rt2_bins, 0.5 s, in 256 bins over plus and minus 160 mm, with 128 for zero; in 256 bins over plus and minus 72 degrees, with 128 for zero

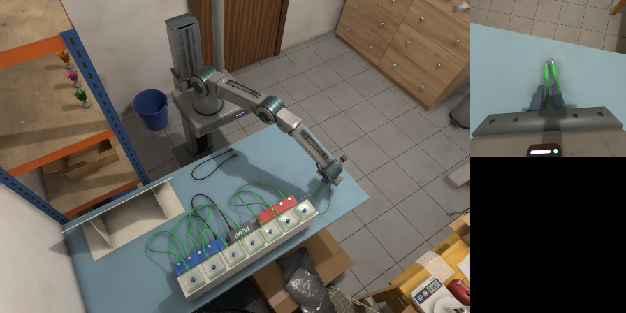R 697 317 15, -12 39 -92, 96 29 0, 16. Base. Camera 1020 -444 1266, -45 29 -84, 52 85 2

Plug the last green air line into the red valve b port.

0 128 127 128 128 128 128 255 128 128 128
